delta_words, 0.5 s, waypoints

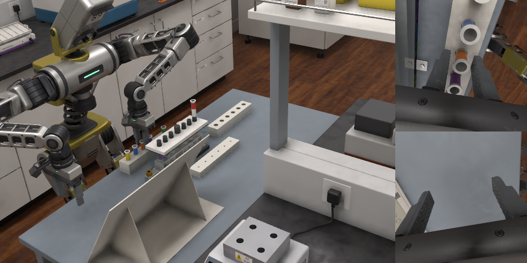R -452 950 1265, 0 100 0, -79 0 61, 80. L -270 997 1627, 0 100 0, -80 0 60, 29. Base. Camera 1071, -3 51 86, 100 7 0

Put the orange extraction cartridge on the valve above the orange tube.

R right 0 tipaway 0 open 1 L down 1 tipaway 0 close 18 B500500500
